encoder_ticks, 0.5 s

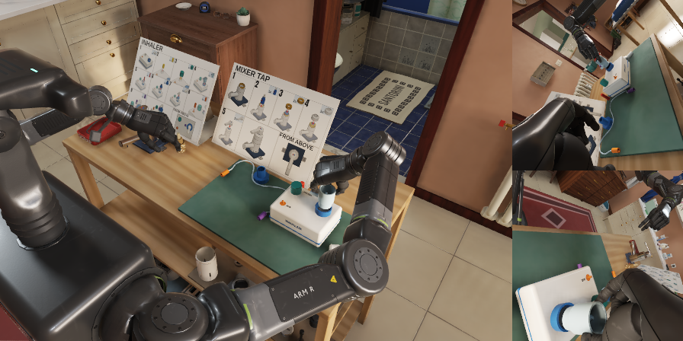R joints 74 25 -55 50 101 -89 -105, 595 -147 160, 30 18 -94, -50 87 1, 25, tips 14 17 124, 15 69 125, 7 45 62, -10 43 56, -22 42 51. L joints 23 71 -14 116 98 -55 -43, 434 282 202, 34 -11 -93, -39 88 -25, 34, tips 15 -13 124, 15 -80 125, 6 -44 74, -10 -40 66, -22 -39 60. Torso joints 335. Base. Camera -96 -452 883, 59 46 -66, 61 -79 -1
2889,2327,1423,2621,3194,1036,850,25,14,17,124,15,69,125,7,45,62,-10,43,56,-22,42,51,2306,2858,1888,3366,3160,1420,1558,34,15,-13,124,15,-80,125,6,-44,74,-10,-40,66,-22,-39,60,335,0,0,2048

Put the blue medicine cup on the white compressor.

2879,2336,1421,2650,3186,1052,873,9,16,42,119,18,47,118,7,45,62,-11,42,56,-22,42,51,2306,2858,1888,3367,3160,1420,1558,34,16,-14,124,15,-80,125,6,-43,74,-10,-40,66,-22,-40,60,335,0,0,2048
